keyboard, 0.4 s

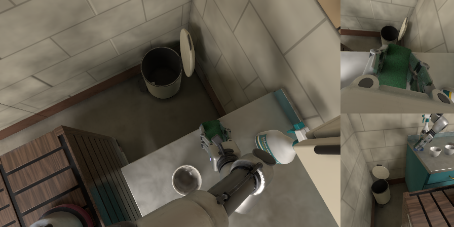R 135 774 60, -12 77 62, 98 0 19, 55. Camera 1664, -1 99 16, 100 1 0

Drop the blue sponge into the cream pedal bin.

> r28 w2 x2
